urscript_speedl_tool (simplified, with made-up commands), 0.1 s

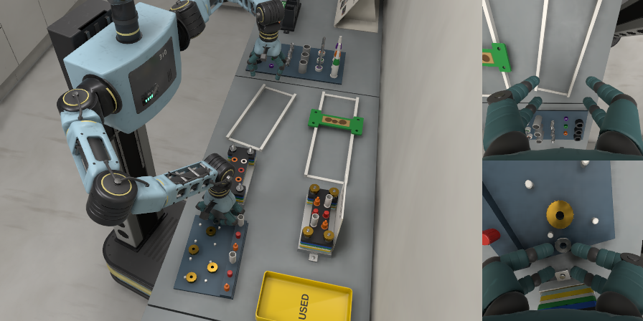R -54 1109 746, 0 100 0, -88 0 47, 20, tips 19 -18 109, 19 18 109, -19 18 109, -19 -18 109. L 90 944 1228, 0 100 0, -97 0 22, 67, tips 19 41 131, 19 -41 131, -19 -41 131, -19 41 131. Base. Camera 1115, 0 75 66, 100 -1 0

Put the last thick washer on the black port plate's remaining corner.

right: speedl(in_tool([-0.002, 0.001, 0.006, 0.00, 0.00, 0.00]), a=5)
right: rq_move(208)
right: set_thumb([0.000, 0.000, 0.000])
right: set_index([0.000, 0.000, 0.000])
right: set_middle([0.000, 0.000, 0.000])
right: set_ring([0.000, 0.000, 0.000])
left: speedl(in_tool([0.000, 0.000, 0.000, 0.00, 0.00, 0.00]), a=5)
left: rq_move(101)
left: set_thumb([0.000, 0.000, 0.000])
left: set_index([0.000, 0.000, 0.000])
left: set_middle([0.000, 0.000, 0.000])
left: set_ring([0.000, 0.000, 0.000])
set_base([0.000, 0.000, 0.00])
